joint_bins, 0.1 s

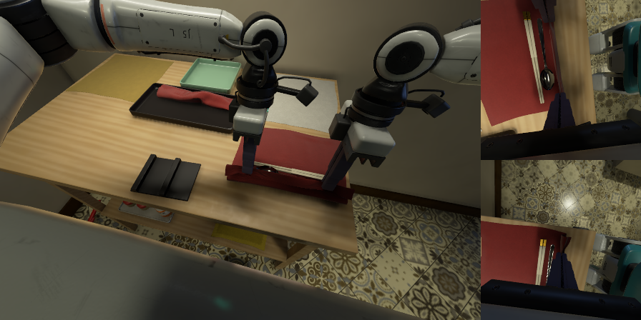R joints 109 32 -110 105 114 -82 -24, 383 -124 57, -20 0 -98, -98 -1 20, 2. L joints 101 23 -99 100 -70 87 -15, 381 61 55, -20 0 -98, -98 -1 20, 2. Torso joints 313. Base. Head 14 54. Camera 140 18 422, 56 14 -81, 25 -97 0

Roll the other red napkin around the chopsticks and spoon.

125 126 128 120 130 125 122 0 126 126 128 120 130 130 122 11 128 128 128 128 128 128
